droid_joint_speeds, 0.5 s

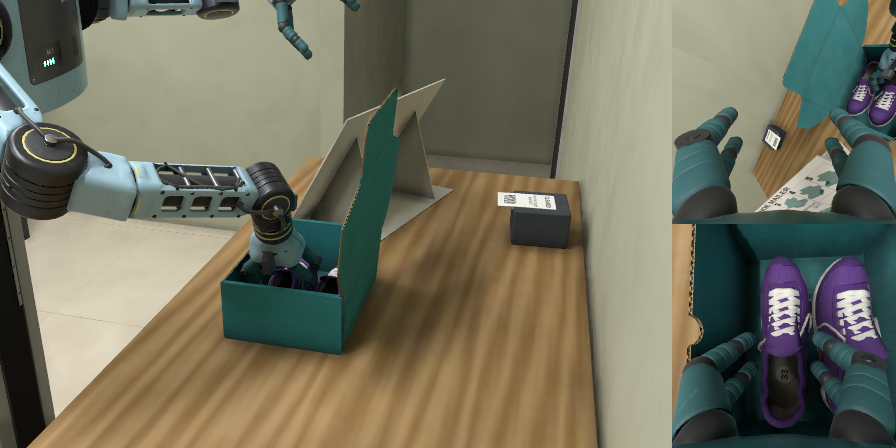R joints 52 36 -73 77 85 -60 40, 511 -107 55, 2 46 -89, 99 -15 -5, 59, tips 19 -37 130, 19 38 131, -19 38 131, -19 -38 131. L joints 82 45 -61 117 58 -74 77, 559 83 445, 73 -34 -59, -68 -28 -67, 96, tips 19 56 131, 19 -57 132, -19 -57 132, -19 57 132. Torso joints 763. Base. Camera 709 -1193 636, -9 91 -40, 99 11 1

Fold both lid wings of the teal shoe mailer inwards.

[0.26, 0.24, 0.06, 0.39, 0.05, -0.25, 0.26, 0.66, 0.000, 0.023, 0.002, 0.000, -0.025, 0.000, 0.000, -0.025, 0.000, 0.000, 0.024, 0.000, 0.04, -0.63, -0.08, -1.48, 0.58, -0.06, -1.15, 0.48, 0.000, -0.039, 0.000, 0.000, 0.036, 0.000, 0.000, 0.035, 0.000, 0.000, -0.035, 0.000, -0.002, 0.000, 0.000, 0.000]
